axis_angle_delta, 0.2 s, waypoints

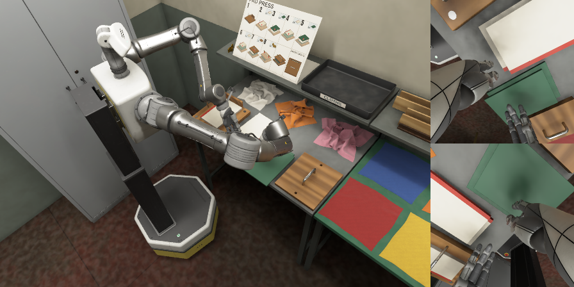R 445 -338 947, -15 94 -30, 1 -31 -95, 21, tips 30 104 101, 29 154 105, 6 128 133, -19 157 105. L 446 -280 945, 21 -93 -31, 14 -29 95, 19, tips 30 -105 101, 29 -152 108, 6 -128 133, -19 -156 105. Base. Camera -132 -1103 2050, 29 58 -76, 81 -57 -14

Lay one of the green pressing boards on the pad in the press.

right position: 1.3 -4.8 -0.5; rotation: -0.89 -0.39 -0.23 0.2; gripper: 2.1; thumb: 0.0 0.0 0.0; index: -0.1 0.0 0.1; ring: 0.0 0.0 0.0
left position: 1.2 -4.1 -0.6; rotation: 0.22 -0.45 0.87 0.1; gripper: 2.0; thumb: 0.0 0.1 0.0; index: 0.0 -0.3 -0.4; middle: 0.0 0.0 0.0; ring: 0.0 0.0 0.0
